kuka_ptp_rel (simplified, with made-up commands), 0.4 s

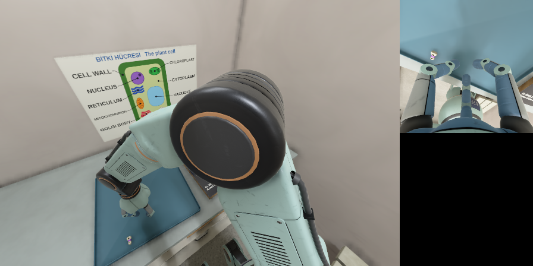R joints -32 15 113 -10 43 129, 356 229 80, 2 -1 -100, -1 -100 1, 30, tips 0 -23 147, 20 12 147, -20 11 146. Torso joints 165. Base. Camera 52 165 646, 65 -41 -64, -53 -85 0

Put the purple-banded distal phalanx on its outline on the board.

PTP_REL {A1 -9.17, A2 4.17, A3 -0.33, A4 -2.36, A5 -2.35, A6 11.21}
GRIP(30.2)
